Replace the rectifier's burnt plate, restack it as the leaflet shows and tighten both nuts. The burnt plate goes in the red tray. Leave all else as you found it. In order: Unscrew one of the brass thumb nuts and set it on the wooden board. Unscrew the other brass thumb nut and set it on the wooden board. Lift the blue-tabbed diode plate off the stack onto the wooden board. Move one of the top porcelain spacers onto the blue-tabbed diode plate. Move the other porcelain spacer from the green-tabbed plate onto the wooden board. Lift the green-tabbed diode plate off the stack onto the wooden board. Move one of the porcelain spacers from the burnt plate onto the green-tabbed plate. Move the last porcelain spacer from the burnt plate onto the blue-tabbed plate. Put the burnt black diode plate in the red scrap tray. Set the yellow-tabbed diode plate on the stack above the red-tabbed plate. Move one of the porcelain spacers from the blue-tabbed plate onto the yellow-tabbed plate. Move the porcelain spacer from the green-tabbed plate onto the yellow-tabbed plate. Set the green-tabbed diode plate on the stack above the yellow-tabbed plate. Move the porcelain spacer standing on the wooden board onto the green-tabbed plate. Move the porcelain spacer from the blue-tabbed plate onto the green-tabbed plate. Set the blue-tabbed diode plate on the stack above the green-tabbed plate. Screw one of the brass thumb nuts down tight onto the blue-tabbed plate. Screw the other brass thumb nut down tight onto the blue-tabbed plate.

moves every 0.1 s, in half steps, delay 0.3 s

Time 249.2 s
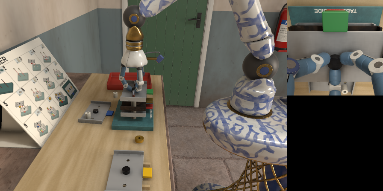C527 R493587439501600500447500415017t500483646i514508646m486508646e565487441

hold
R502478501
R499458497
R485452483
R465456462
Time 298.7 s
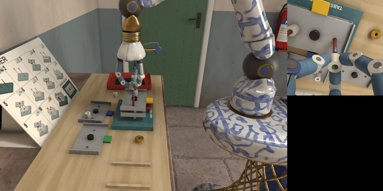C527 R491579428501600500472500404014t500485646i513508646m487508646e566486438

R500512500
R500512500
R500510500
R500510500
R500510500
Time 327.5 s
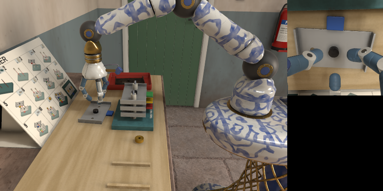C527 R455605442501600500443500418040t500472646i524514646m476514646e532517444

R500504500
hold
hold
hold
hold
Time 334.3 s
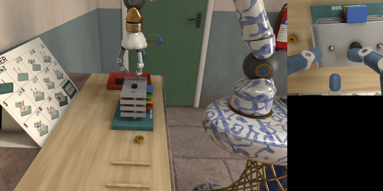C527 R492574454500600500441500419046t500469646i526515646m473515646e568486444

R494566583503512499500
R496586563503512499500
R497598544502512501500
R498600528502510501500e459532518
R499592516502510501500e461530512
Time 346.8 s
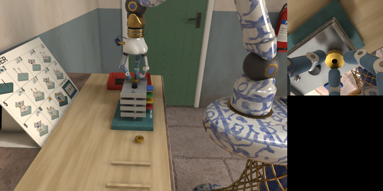C527 R493581450499600500582500557028t500476647i519511646m483509645e566486432

R500500500500388500500
R500500500500386500500
R500500500500386500500
R499500502500386500500
R500500500500388500500
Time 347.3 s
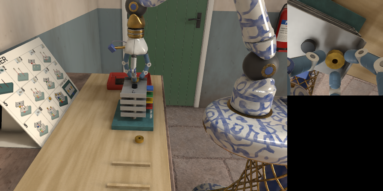C527 R493581450500600500502500600032t500476647i521512647m479512647e567486435

R500498500500386500500
R500498500501388498500
R500500500501386498500
R500500500500386500500
R500500500500388500500
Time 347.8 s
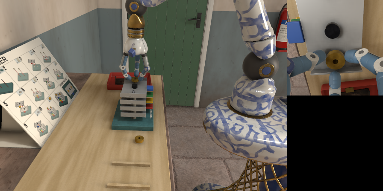C527 R493581450500600500409500541032t500476647i521512647m479512647e567486439

R500500500500386500500
R500500500500388500500
R500500500501388498500
R500500500501388498500
R500500500500388500500
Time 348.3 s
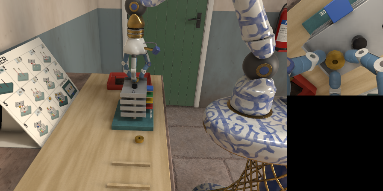C527 R493581450500600500420500440032t500476647i521512647m479512647e568486443

R502500501500388500500
R502500501500388500500
R500500500500386500500
R500500500500386500500
R501500498500386500500
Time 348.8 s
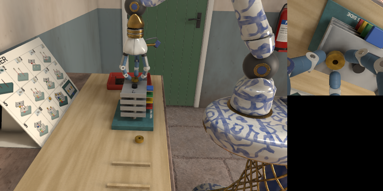C527 R493581451500600500513500401032t500476647i521512647m479512647e568486446

R501500498500396500500
R500500500502434501500
hold
R500498500500496500500
hold
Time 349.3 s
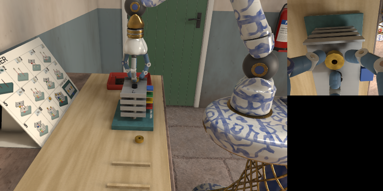C527 R493581450500600500586500449032t500476647i521512647m479512647e568487449

hold
R500508500t500503500i497498500m503499500
R500514500500508500500t500505500i495497500m505498500
R500510500500548500500t500505500m505497500
R500502500500590500500t500501499i498498499m502498499
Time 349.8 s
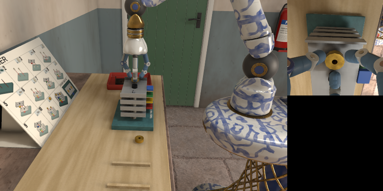C527 R493581450500600500587500451031t500477647i520512647m479512647e568487449

R500500500500610500500t500505497i493496496m507495496
R500500500500616500500t500510495i487493493m513492493
R502500501500616500500t500513494i484492491m515490491
R502498501499614502500
R502498501500614500500
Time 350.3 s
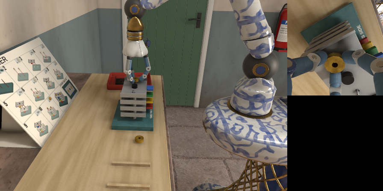C527 R493583450501600500528500404024t500479646i517509646m483510646e567487447

R502498501500614500500
R500498500500614500500
R500498500500614500500
R502498501500614500500
R502498501499614502500
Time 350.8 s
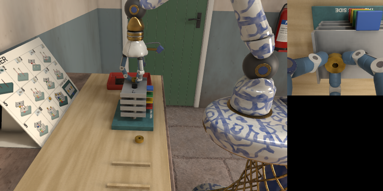C527 R493583450500600500430500429023t500480646i517510646m483510646e567486443

R502498501499614502500
R500498500500614500500
R500498500500614500500
R502498501500612500500
R502498501499614502500
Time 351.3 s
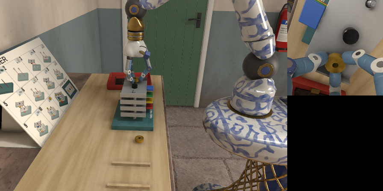C527 R493583450500600500404500527023t500480646i517510646m483510646e566486439

R500498500499616502500
R500498500500616500500
R500498500500614500500
R500498500500614500500
R502498501500614500500
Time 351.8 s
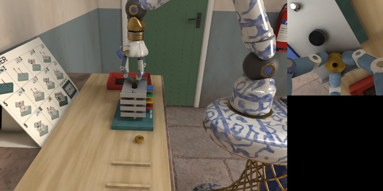C527 R493583450499600500466500594023t500480646i517509646m483510646e566486436

R502498501500614500500
R502498501500616500500
R500498500500614500500
R500498500500606500500
R502498501500566500500
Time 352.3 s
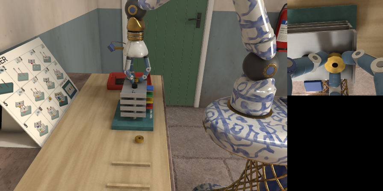C527 R493583450500600500574500568023t500480646i517509646m483509646e565487432

hold
Rt500510496i488493494m512494494
R502498501500500500500t500511495i486493493m514493493
R502496501t500509497i489494495m511494495
R502490501t500503499i496498499m504498499
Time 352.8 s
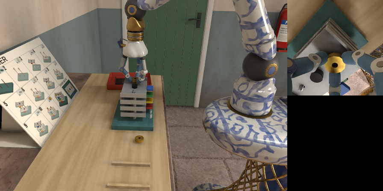C527 R493583450500600500597500523023t500480646i517509646m483510646e564487429

R500484500500492500500t500499500i500501500m499500500
R500484500500452500500i501501499
R502492501500410500500t500499499i501500499m499501499
R500500500500390500500t500499500i502501500
R500500500500388500500i502501501m498502501
R500500500500386500500t500499501i502501501
